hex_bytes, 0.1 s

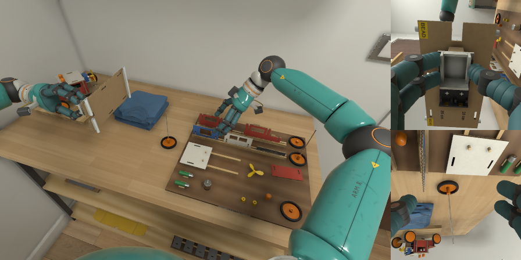R 92 472 518, -55 83 -4, -6 -8 -99, 84, tips 0 -51 146, 12 50 147, -12 50 147. L -309 361 450, 96 0 -28, 0 100 0, 25, tips 0 20 144, 12 -22 146, -12 -21 146. Base. Camera 621, 2 71 71, 100 -3 0

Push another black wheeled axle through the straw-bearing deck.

92C83B7467EF7FE7D2567800800800800800800800800800800800800800800800EB7800800800800800800800800800800800800
